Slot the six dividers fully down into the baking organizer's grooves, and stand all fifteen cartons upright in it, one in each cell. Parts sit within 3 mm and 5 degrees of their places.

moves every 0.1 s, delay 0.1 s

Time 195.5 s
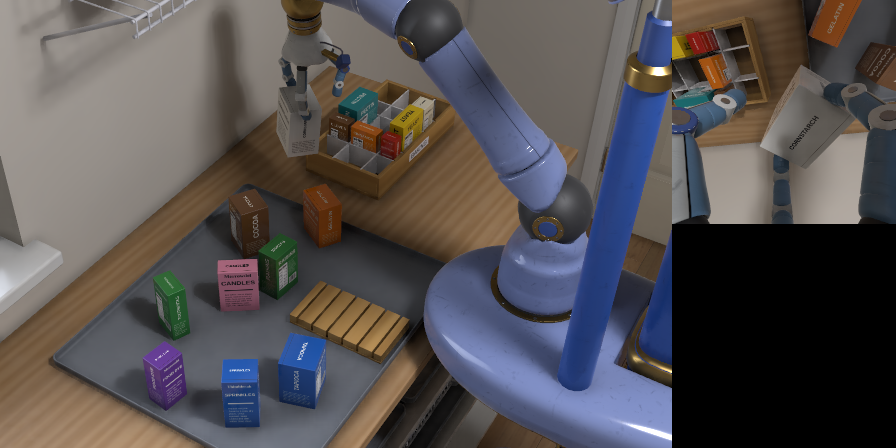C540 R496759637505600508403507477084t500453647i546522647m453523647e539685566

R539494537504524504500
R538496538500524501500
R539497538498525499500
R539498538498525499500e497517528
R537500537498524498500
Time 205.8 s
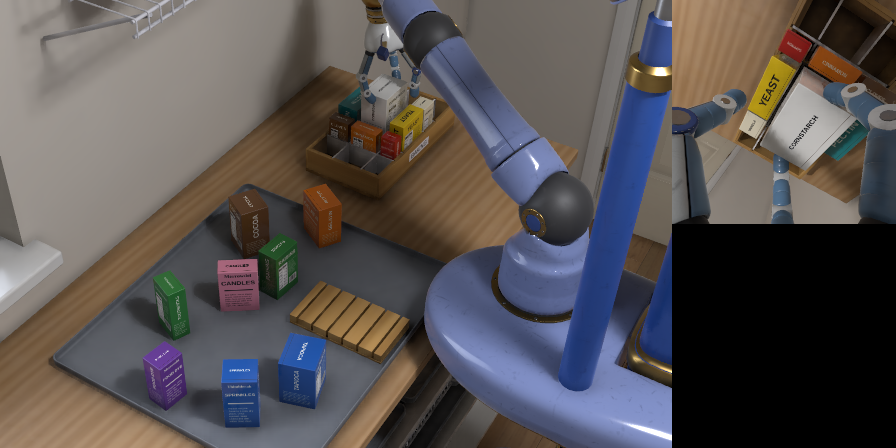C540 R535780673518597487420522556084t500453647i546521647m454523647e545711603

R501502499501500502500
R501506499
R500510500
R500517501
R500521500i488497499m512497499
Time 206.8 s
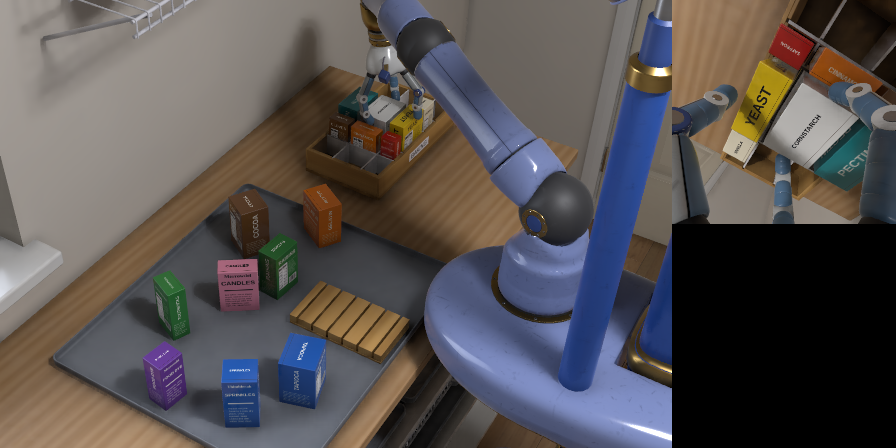C540 R535792673517598488420521556098t500442647i550526647m451528647e542714602

Ri502503500m498502500
hold
hold
hold
R500490500t500505500i498499500m502499500
R499482497t500510500i494496500m507496500
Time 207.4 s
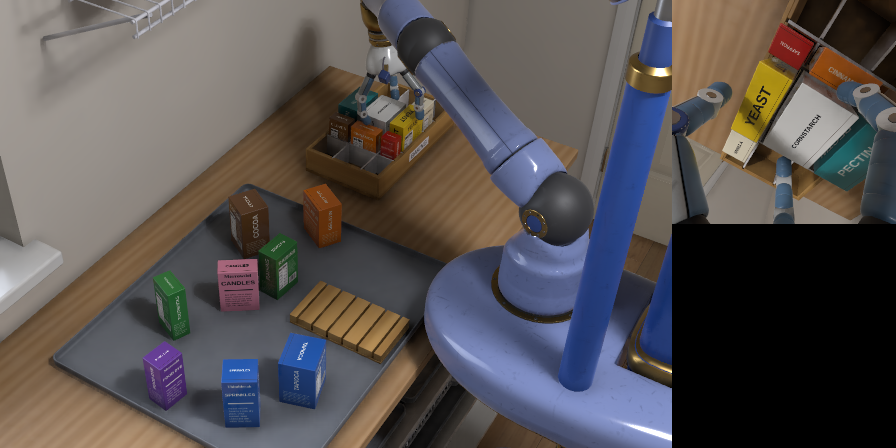C540 R535792673517598488420521556106t500439647i553531647m447531647e542714602

R495483485500501501500t500512500i490494500m510494500
R490489472501502501500i490494500m510494500
R485493460501503501500i490494500m510494500
R483496452501503501500t500502500i491495500m504498500
R482498450501503500500t500504500i496498500m504498500
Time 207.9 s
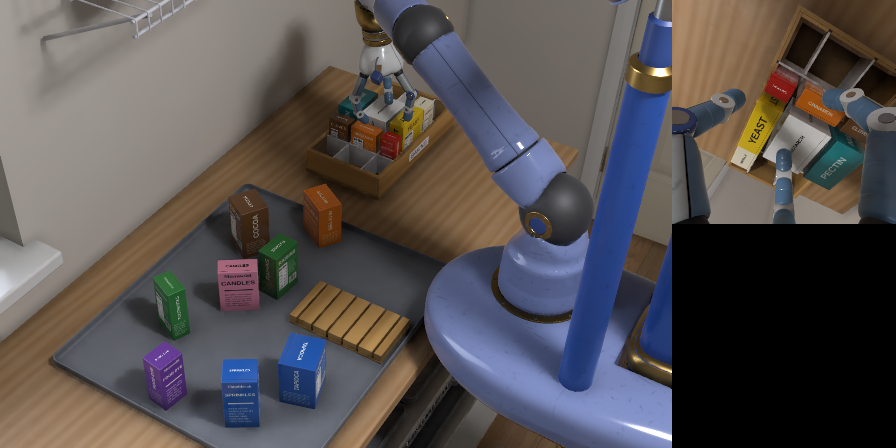C540 R530785659514598489421518559078t500452647i540523647m460523647e539702592

R481499449500504500500t500504500i497498500m504498500e491477460
R481500449500504501500t500505500e494480461
R481501450501504501500t500503499i495497499m504498499e498481462
R481501450501503501500t500507499i491495498m508495498e501483464
R481501450500503501500t500501500i501500500m500499500e503484465
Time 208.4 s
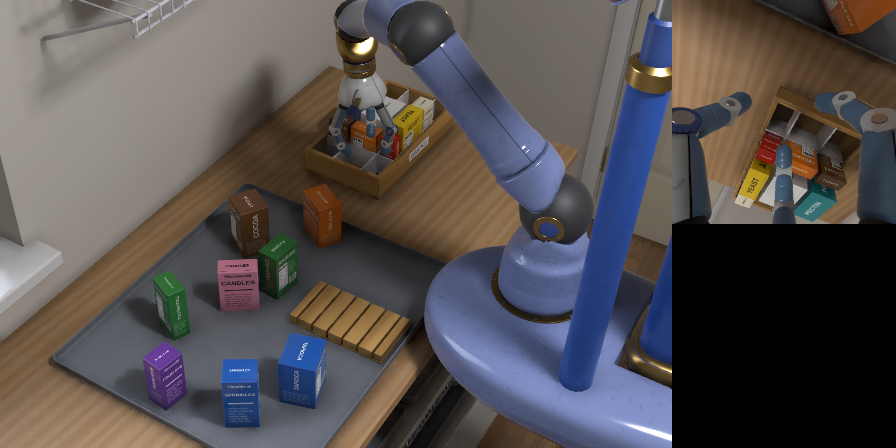C540 R521785634512599491425515564067t500458647i535520647m464521647e536688569

R482501450500504501500i503502501m498501501
R481501450500504501500
R481500450500503500500i502501500
R482500450500503500500
R482501450501503501500e507492470
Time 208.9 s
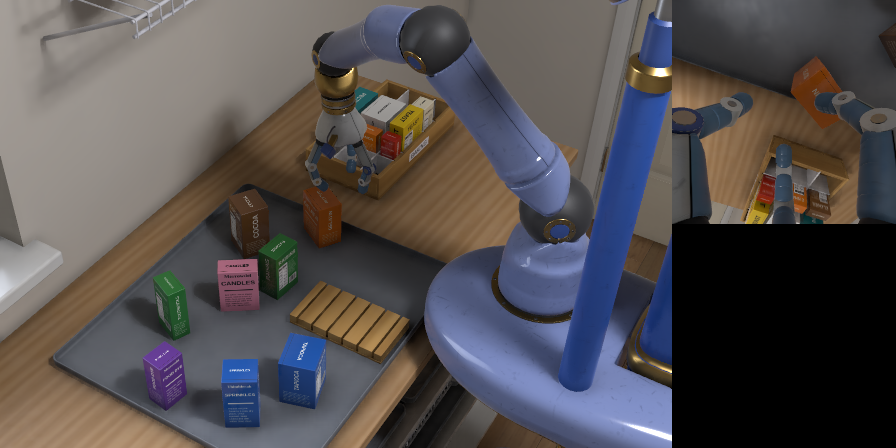C540 R509785604510599493429512569066t500459647i536520647m465520647e539680551

R481501449501503501500
R481501449500504501500
R481501450500504501500
R482500451500503501500
R481500450501503501500
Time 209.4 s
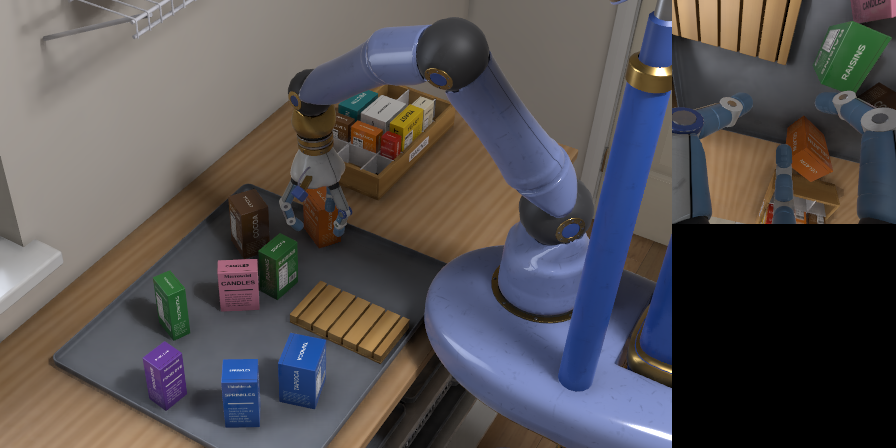C540 R499786576508600495433509574066t500459647i536520647m465520647e543677536

R481501450501503502500e505501475
R481501450500503502500
R482500450500503501500
R482500450500504501500
R481500450501504502500
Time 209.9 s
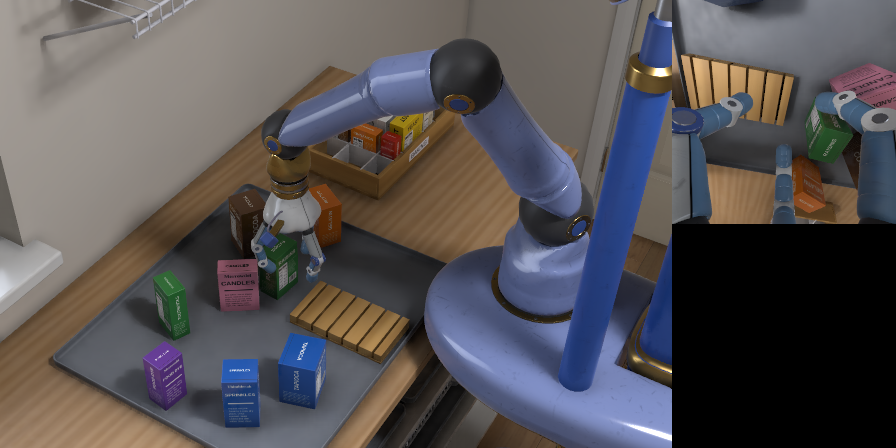C540 R488786548505600497438506578066t500459647i536520647m465520647e546677523

R481501450501503502500
R481501450500503501500e498510475
R481501451500503501500e498512475
R481501451501503502500e498513476
R482501451501503502500e498514477
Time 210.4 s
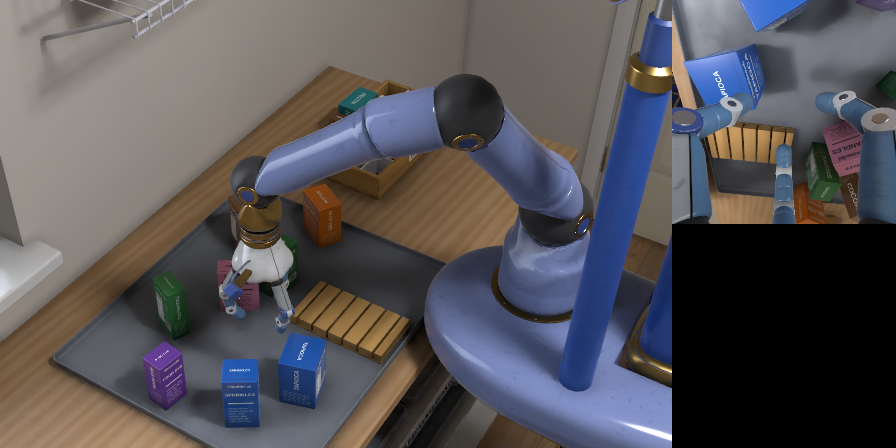C540 R478787521503600499443503582066t500459647i536520647m465520647e546682510

R482502453500503502500
R484503457500503502500
R488504468
R492505480500501501500
R496503491
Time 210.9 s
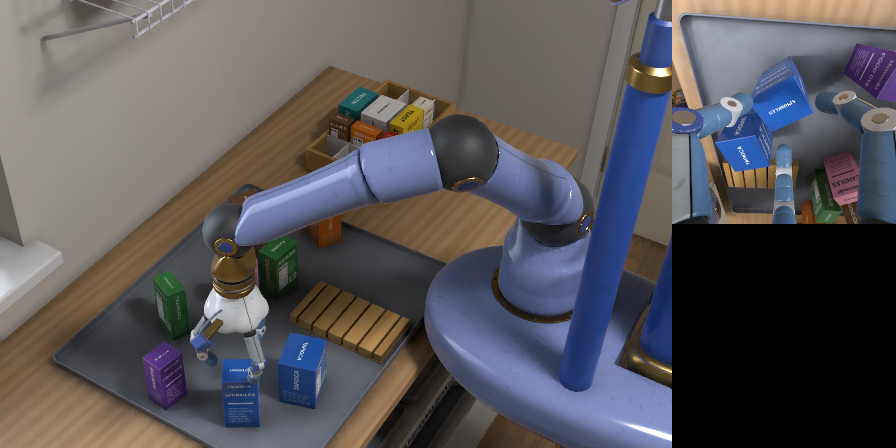C540 R470789499501600500447500585066t500459647i536520647m465520647e543690499

R499501498
hold
hold
hold
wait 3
R500500501
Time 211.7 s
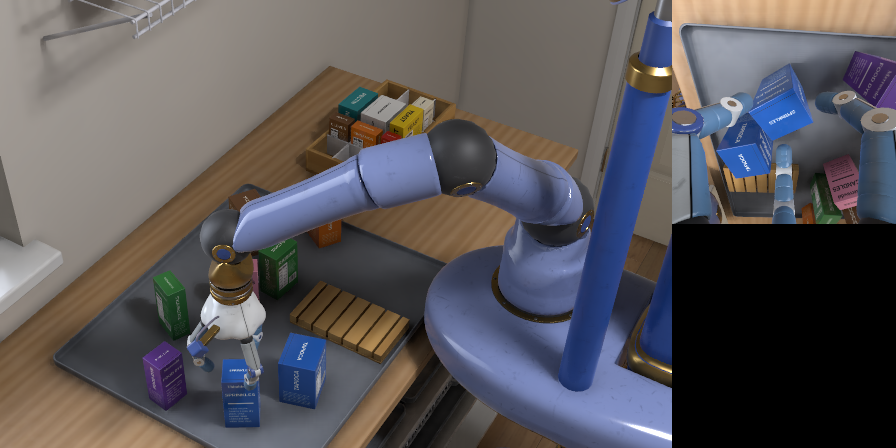C540 R469790498500600500448500585066t500459647i536520647m465520647e543691498

hold
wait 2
R500506501
R500513502500499500500t500503500i498499500m503498500
R500516501t500509500i493496500m505497500
R500514500t500510500i491495500
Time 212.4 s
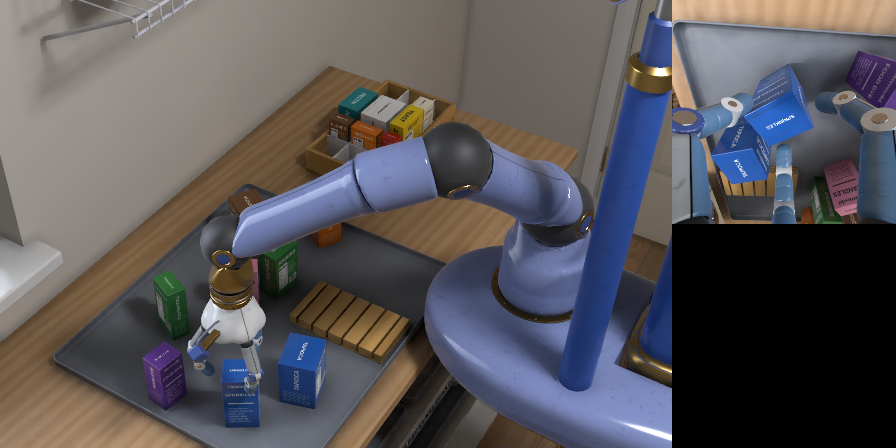C540 R469793498500600500447500585063t500461647i535520647m466520647e542693498

R501508500t500505500i496498500m505497500
Rt500498500i496498500m501499500
Rt500504499i497498499m505497498
Rt500509498i493496498m508494497
Rt500512496i491495496m511493496
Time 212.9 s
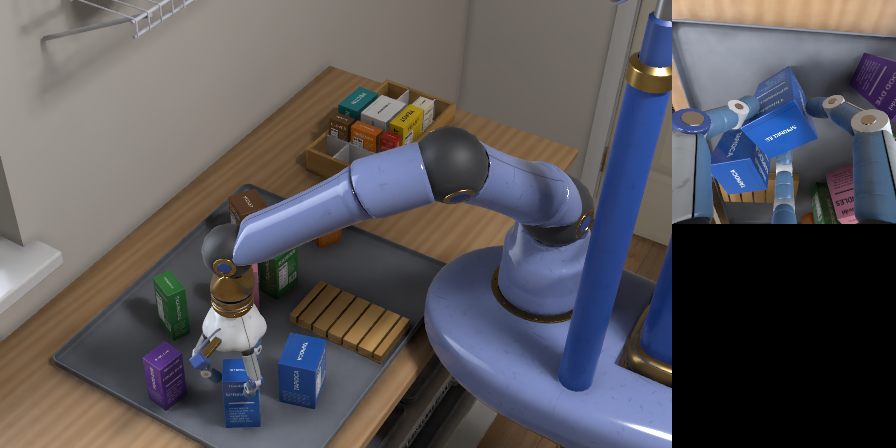C540 R469796498500600500447500585050t500466647i527515646m471518647e541694497

R500499500t500510497
R500493500m510492496
R500486500i494495498
R500481501m509491497
R500481500
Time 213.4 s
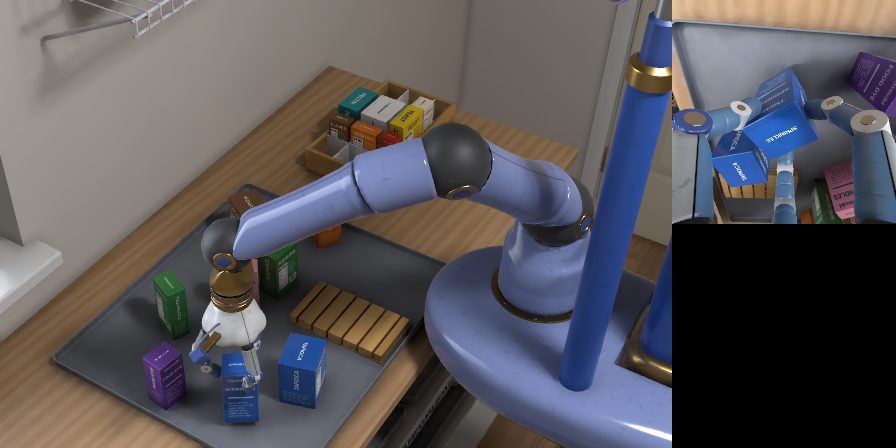C540 R469793498500600500447500585048t500468646i525515645m471518646e541693498

R500488500
hold
R500499500
hold
R501497501
R501489503m508490497e504497500
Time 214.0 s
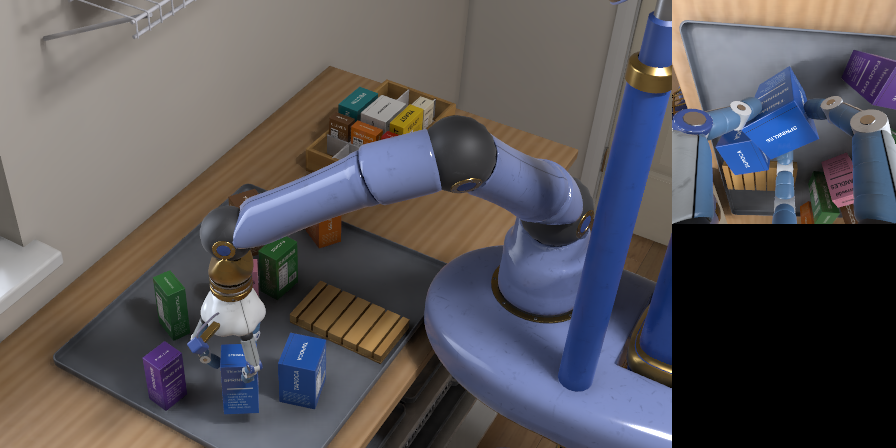C540 R469788498500600500447500585048t500468646i525515645m471518646e543691499

R502480508500499500500
R505473521500496500500
R507471534500494500500
R509476545500493500500
R511482550500492499500
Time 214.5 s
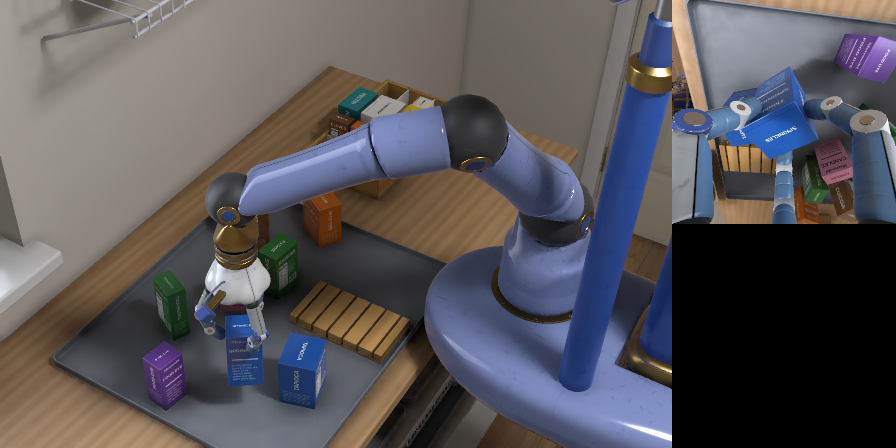C540 R471778507500600500442500582048t500467647i525515645m471517646e547684504

R511488553500492499500
R511491554501492499500e504489521
R512493554501491500500e503491519
R512494554500491500500
R511495554500492500500
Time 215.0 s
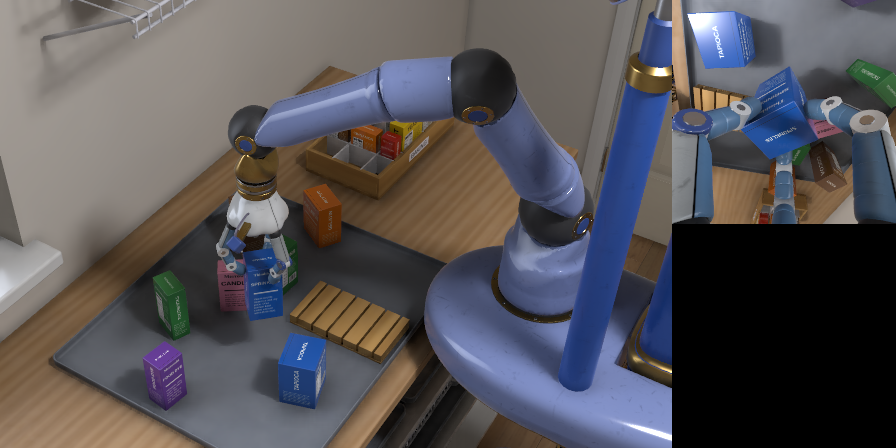C540 R477771535500600500430500571048t500467647i525515645m470517646e550676518

R511495554501492499500
R511494553501491499500
R511494554501491500500
R511494555501492500500
R511494554501492500500
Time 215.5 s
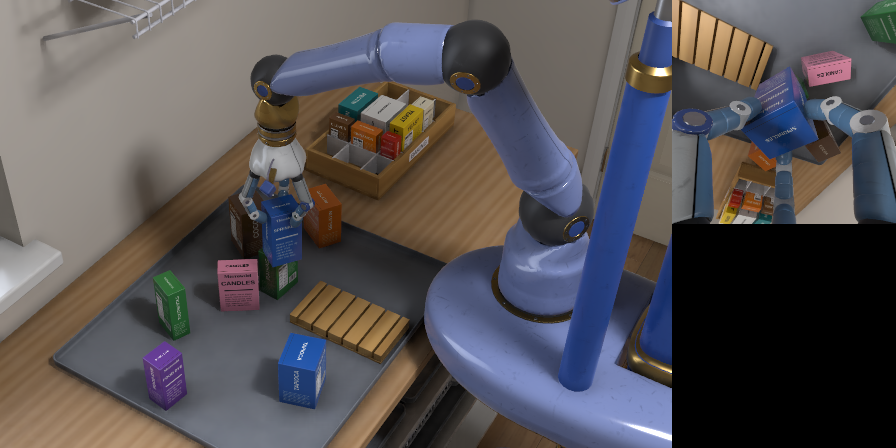C540 R483768565500600500419501559048t500467647i525515645m470517646e549674530

R511494553501491500500e491504519
R511494553500491500500t500510497i497497499m509490497e490505519
R511494553500492500500
R511495554501492500500i500499500m509489496
R511495554501491500500
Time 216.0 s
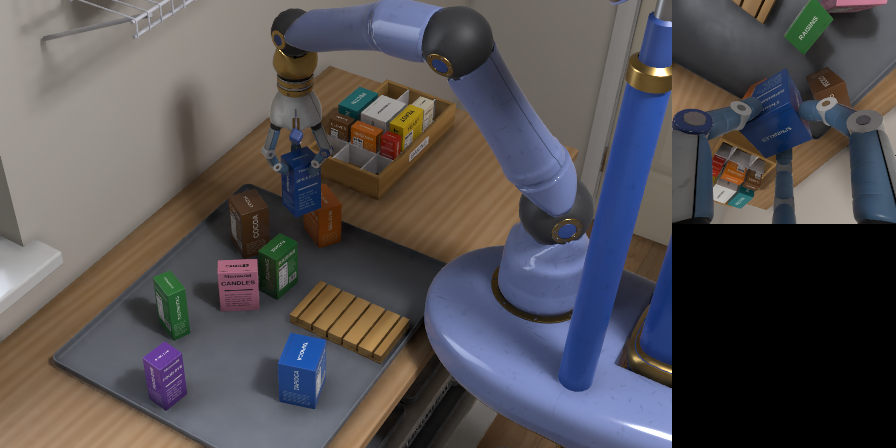C540 R489765595501600499411501545045t500468646i522512644m470517647e545676543

R511494554501491500500
R511494554501492500500t500509497i500501500m508488496
R511494554501492500500
R511495554501491500500i496499498m509489496e491516532
R511496554501491500500e492519535
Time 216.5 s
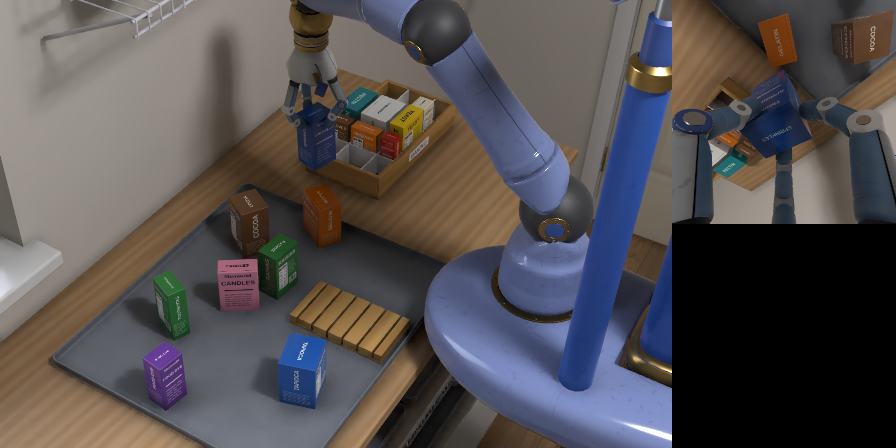C540 R495762625501600499404501530045t500468646i522512645m470517646e540682560

R511499554501492501500i498500499m509489496e495522538
R511503553501492501500
R510510549501492500500
R508517542501493500500
R505520527501496500500
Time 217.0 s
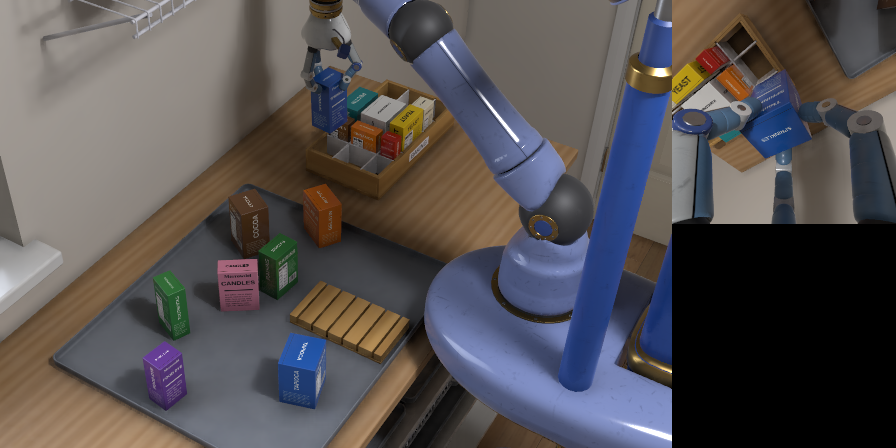C540 R501764654501600499401501514045t500468646i521512644m470517646e537695581

R502518512501498501500
R500510503
R499503500501500500500
Ri500499500
hold
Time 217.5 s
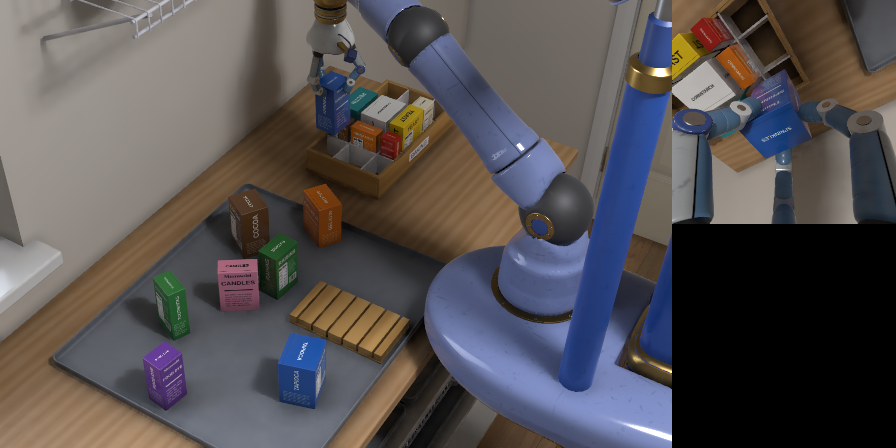C540 R502771661501600500400501509045t500468646i521512644m470517646e537701588

hold
hold
R500500499499499501500
R499500498498497502500
R498501497498496502500
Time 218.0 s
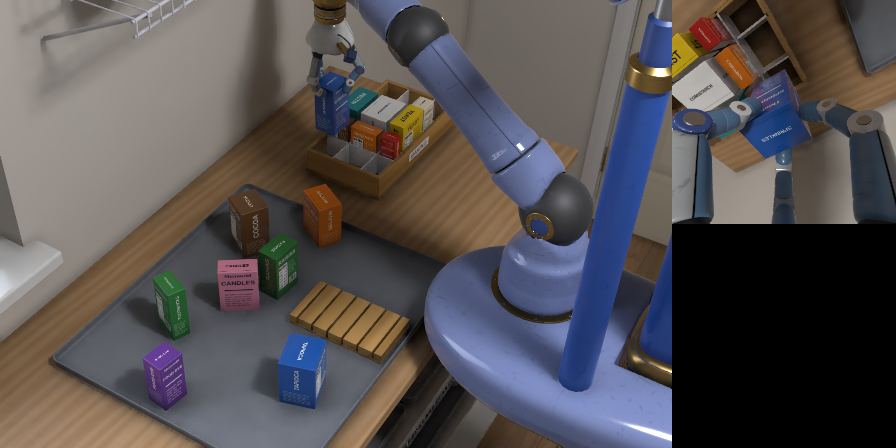C540 R502771661500600499400500508045t500468646i522512644m470517646e537701588

R498503497498497501500
R500510498
R500517499
R500519499
R500517500
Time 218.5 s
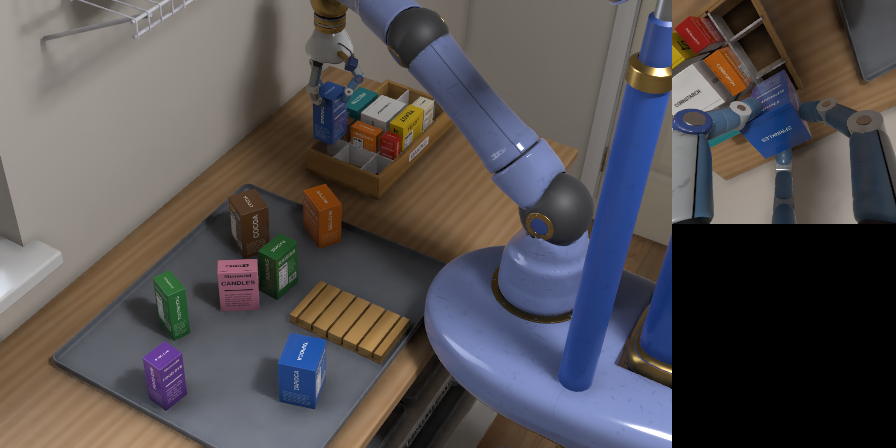C540 R502776660499600496400499505045t500468646i522512644m470517646e537702589

R500510500
hold
hold
R501499500500499500500
hold
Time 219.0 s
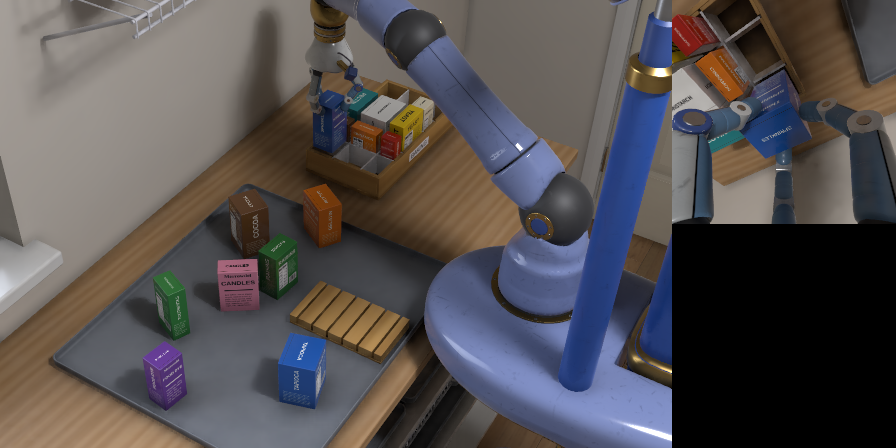C540 R501781660499600496400499505045t500468646i522512644m470517646e536703589

R500499500
R500500500
R501506500
R501512500499500501500
R501518500
R500523500t500507498m507492497
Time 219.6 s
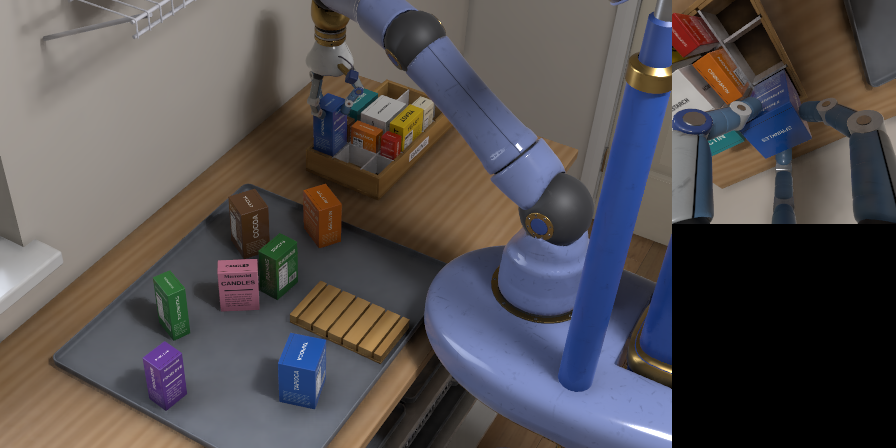C540 R502784660498600496400498504045t500468646i522512644m470517646e536704590

R500522499t500502499m502497499
R500518499t500499500i501500500m499500500e494507501
R500511500t500499500i501501500m499500500
Rt500498500i502501500m499501500
Rt500498500i503502500m498501500
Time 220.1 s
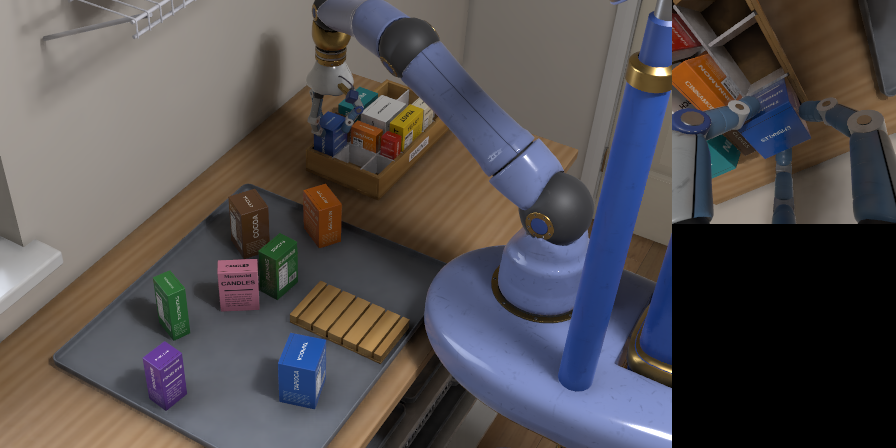C540 R502794660498600495400498504048t500466646i522512644m468518647e534707591

Rt500495500i507504501m495503500
Rt500493500i511507502m494503500
Ri510506502m497502500
Ri507505501
hold
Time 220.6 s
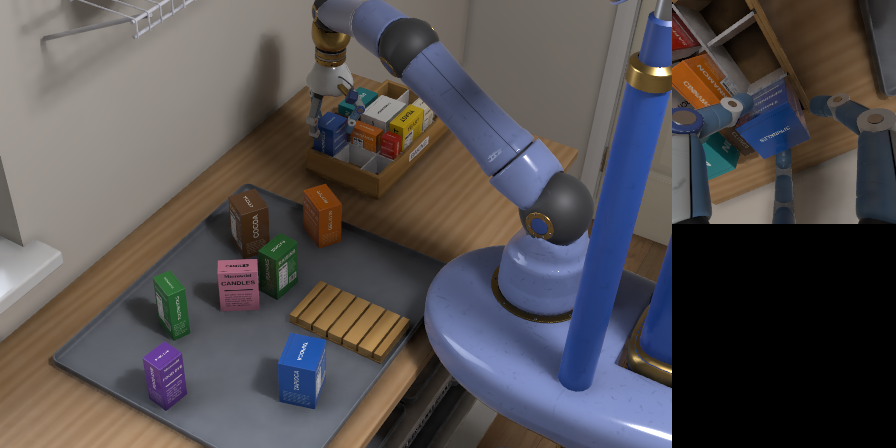C540 R502794660498600495400498504064t500459646i532518646m463521647e534707591

R500498500i502501501
R500490500
R500482499t500497500i503502500m498501500
R497481494500503500500i503502500m497502500
R493484486500507500500
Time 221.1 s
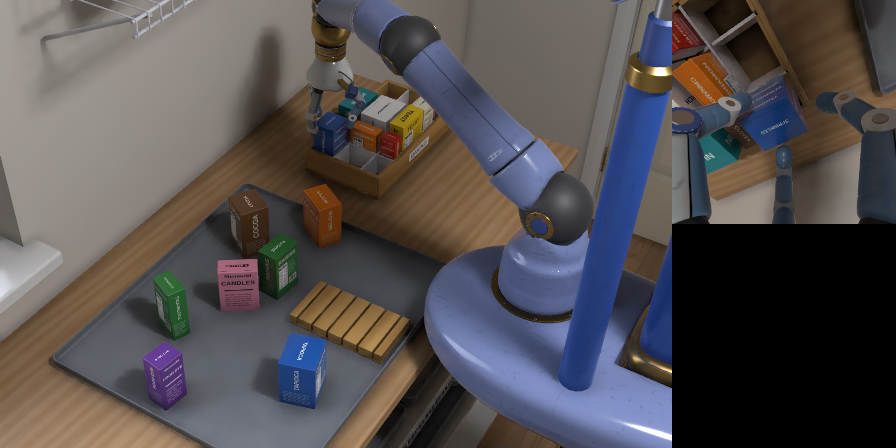C540 R502790660498600496400498504069t500457646i537521647m463521647e535705590

R486490474500512499500
R480495464500517499500
R476498459500520499500
R475500457499522498500e486493466
R474501456499522498500e486496466
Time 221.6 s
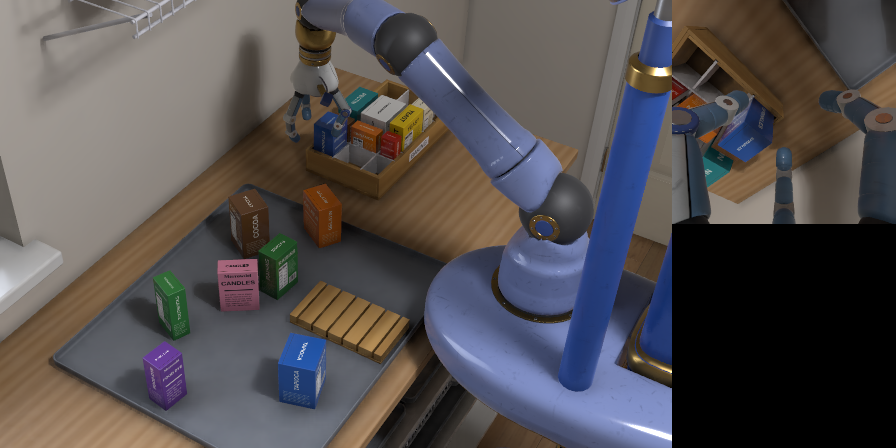C540 R493785644498600497404499529074t500455646i539523647m461523647e531698577

R474501456500521499500e488496466
R475501456500521499500
R475502457500521499500
R475503457500522499500
R476503457500522499500
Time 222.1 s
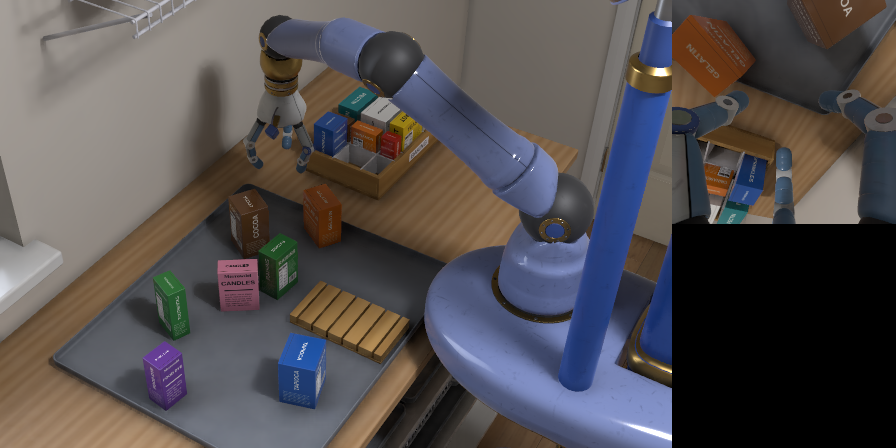C540 R479786620499600498424501565074t500455646i539523647m461523647e525696559

R477503459500519499500
R479504464500517500500
R485506474500513500500e494507481
R491507484500508500500
R496504493500504500500
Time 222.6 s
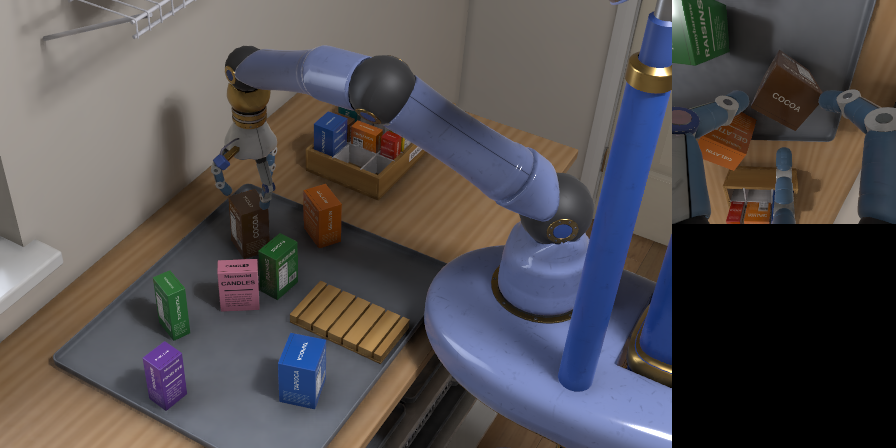C540 R468789600500600499451501587074t500455646i539523647m461523647e521698545

R499501498
hold
hold
R500505501
R500510501500501500500t500503500i498499500m502499500
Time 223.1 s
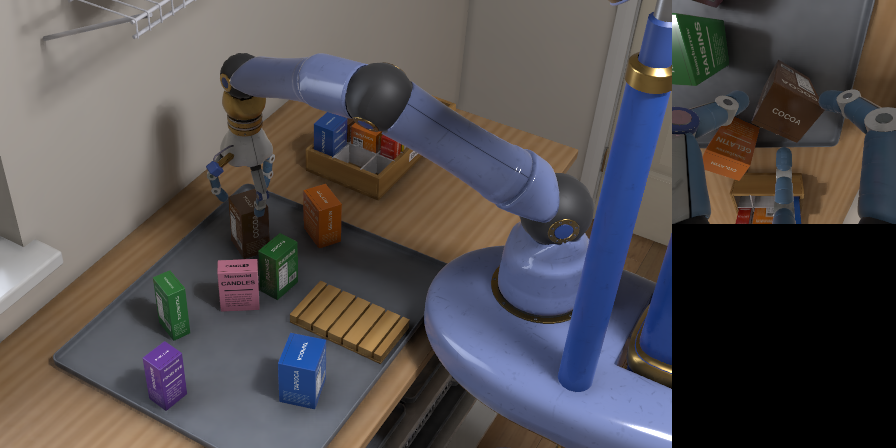C540 R466790598500600499454501589074t500455646i539523647m461523647e520699544

R499512501t500508500i493496500m507496500
R500510500t500501500i498499500m502499500
R500505500t500505499i493496499m507496499
Rt500504500i497498500m503498500
R500500500i496497500m504498500
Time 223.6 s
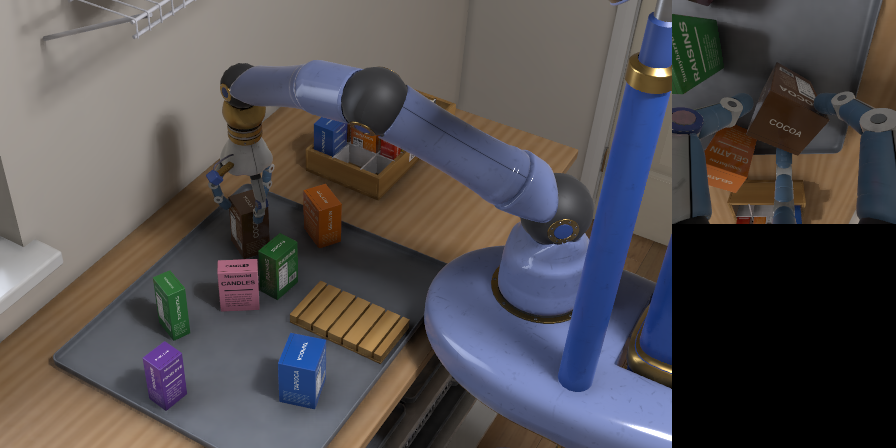C540 R466795598501600499455501589065t500459646i535520647m465520646e519701545

Rt500504500i501501500m499501500
Rt500501500i495498499m504498499
R500499500t500504499i491495498m509495498
R500493500t500506498i487493497m513493497
R501486500m512494497
R501481500
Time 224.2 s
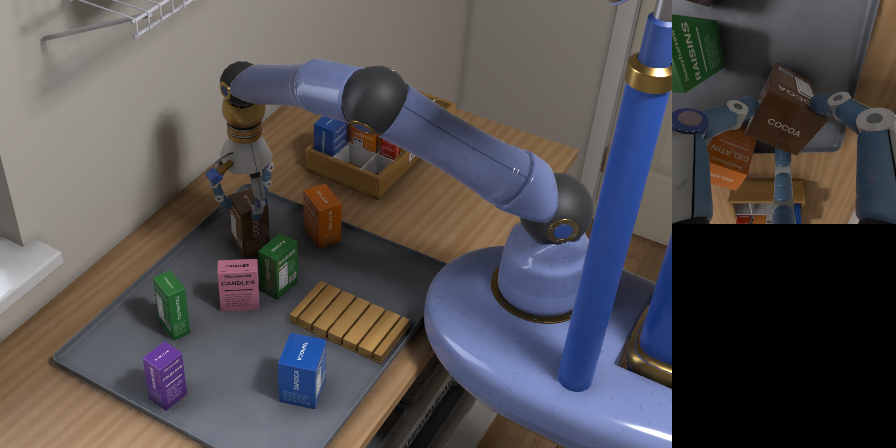C540 R466793598500600499455501589056t500465646i532517646m467518646e519701544

R500481500i489496497
R500488500
R500495500
hold
hold
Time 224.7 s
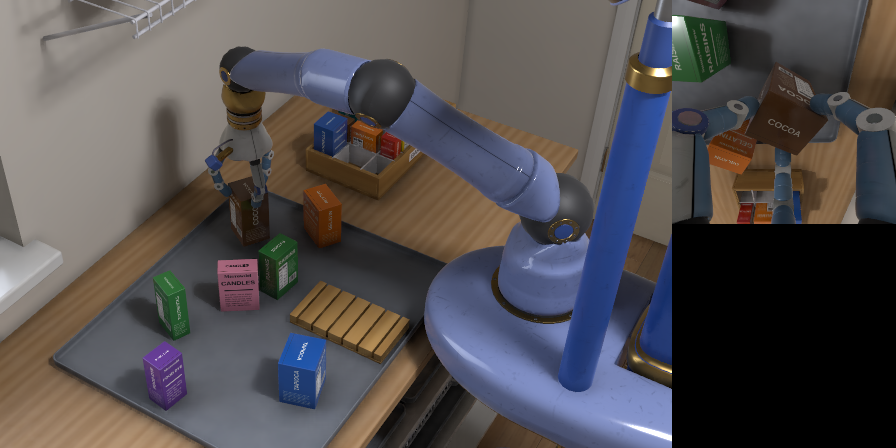C540 R466787598500600499455501589056t500466646i532517646m467518646e521698544

R502490501
R504479504500499500500
R510470510500497500500
R517466519500495500500
R525469527499493500500e512486512
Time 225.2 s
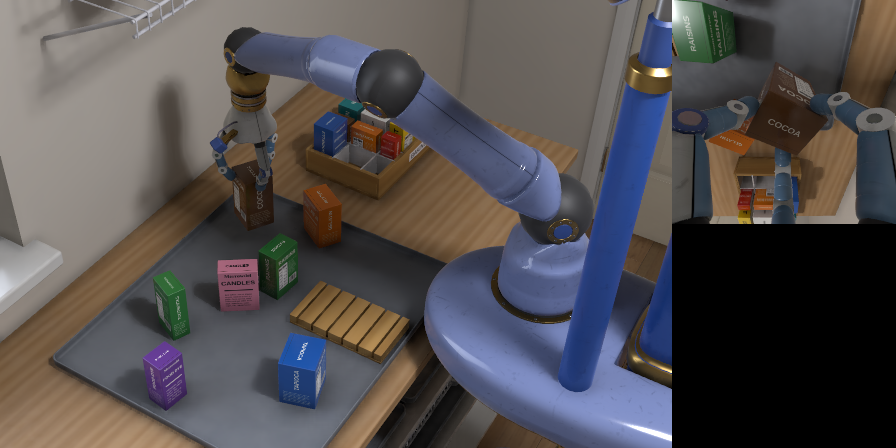C540 R469777602500600499452501588056t500466646i532517646m467518646e524694545

R530475533499491500500
R532481536500490500500
R534485537500490499500
R534487537500490499500
R534487538500490500500
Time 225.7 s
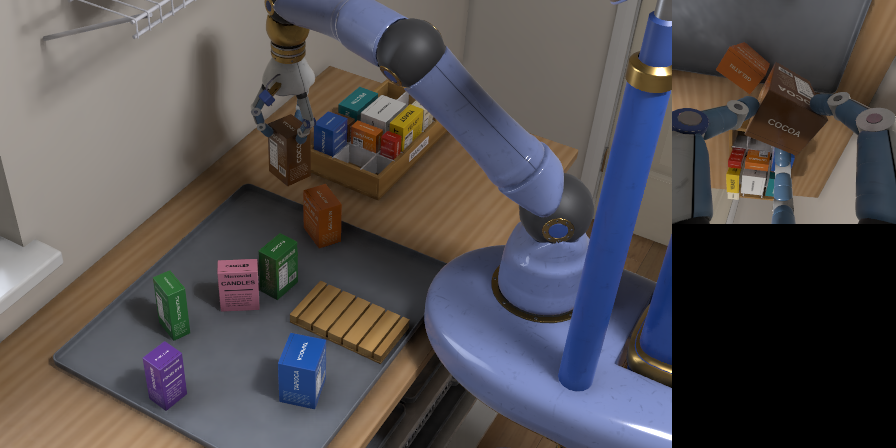C540 R486765620500600498437501578056t500466646i532517646m467518646e531687554

R535487538500490500500e510498521
R534487538501490500500
R534490537504490502500
R535493537506490504500
R533498535502491501500m512496497
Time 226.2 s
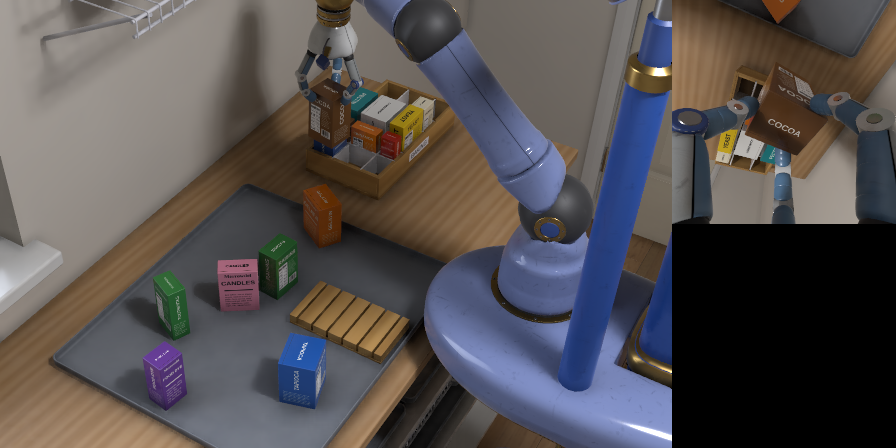C540 R505760641498600501423497564056t500466646i532517646m467518646e538685566

R528504532496492496500
R517511522496494496500
R509514511499497498500
R504508503
hold
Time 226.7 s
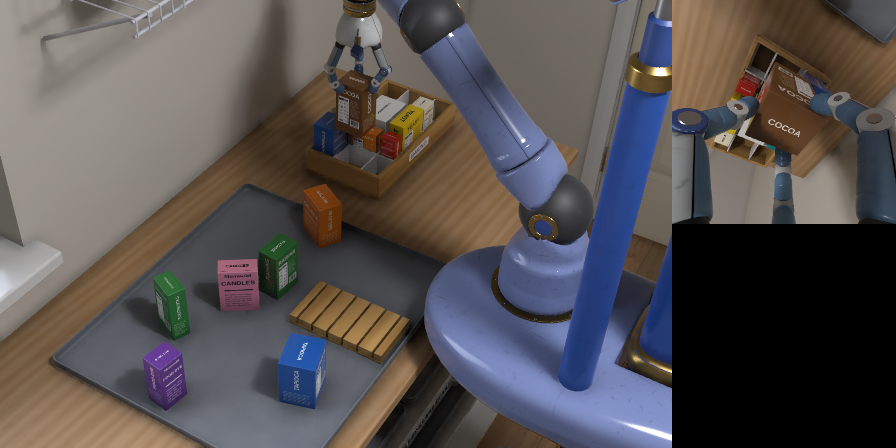C540 R516764653501600498417502555056t500466646i532517646m467518646e541689578

hold
hold
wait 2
R500507498
R500516498500501501500
R499524499e493505499
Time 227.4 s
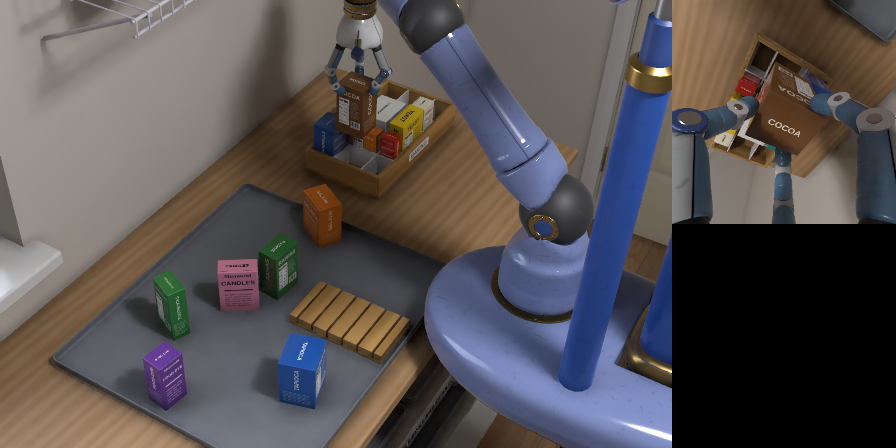C540 R516764654501600498417502555056t500466646i532517646m467518646e541689578

R500529500e491508501
R500527500501500500500
R500520500
R500510499
hold
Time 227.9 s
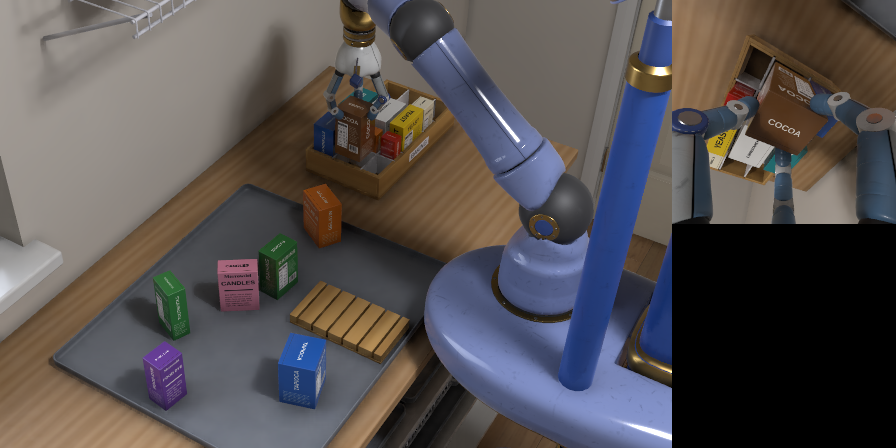C540 R515778653500600499417501556056t500466646i532517646m467518646e537692578

hold
hold
R501500501
R501502502
R501507501
R500512500
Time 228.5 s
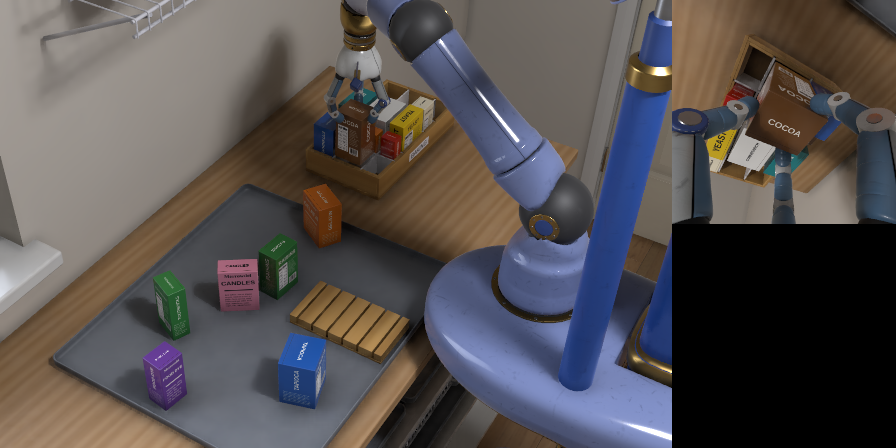C540 R516780653500600499417501556056t500466646i532517646m467518646e537693579

R500518500i488497497m512496497
R500523500t500503499i491497498m509497498
R500521500t500501500i497499500m503499500
R501517499t500499500i501500500m499500500
R501509499t500499500m499501500
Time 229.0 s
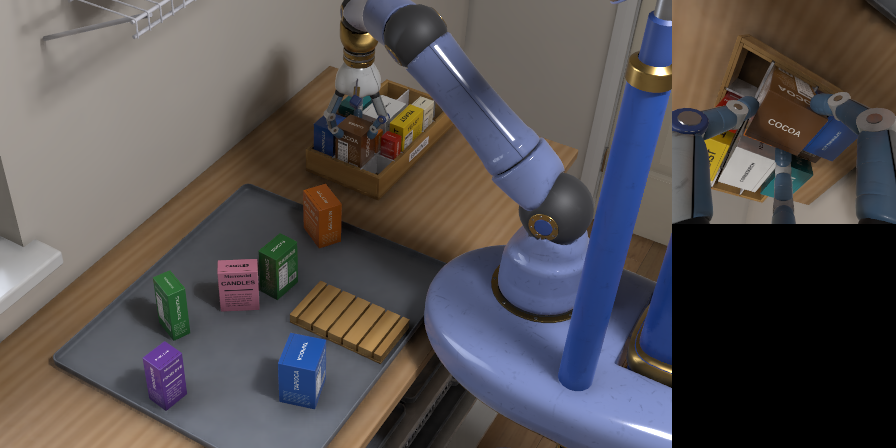C540 R516790653500600499417501556057t500465646i532518647m467518646e535696581

Rt500498500i501501500m499501500
R500500500t500497500i502501500m498501500
Rt500493500i505503500m495503500
Rt500491501i506504500m494504500
Rm496503500
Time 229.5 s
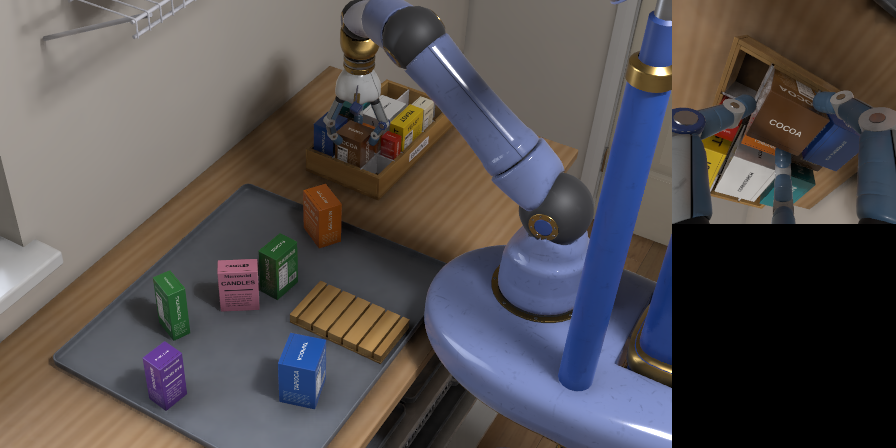C540 R516793653500600499417501556064t500461646i536519647m464520647e535697581

Ri502503500
Rm500501500
R500498500i500501500m501500500
R500490500
R499481499500499500500
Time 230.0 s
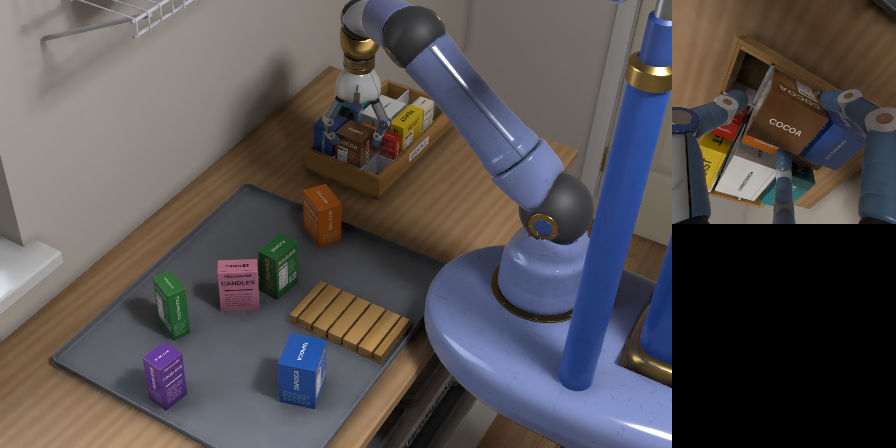C540 R516792653500600499417501556075t500454647i540523647m460523647e535697581

R493482490500496500500
R485488478500493500500e497491481
R477492467500490500500
R471496460500487500500
R469498456500486500500
